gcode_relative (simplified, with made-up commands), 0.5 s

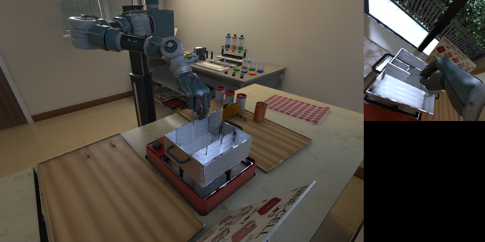R 582 -436 981, 10 -1 -100, 92 -38 9, 0, tips 14 43 124, 24 52 125, 6 54 125, -10 43 56, -22 42 51. Base. Camera 831 -929 1277, -47 72 -50, 84 54 -2

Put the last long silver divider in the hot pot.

G91 G1 X0.0 Y0.0 Z-4.8 A0.0 B0.0 C0.0 S0.6
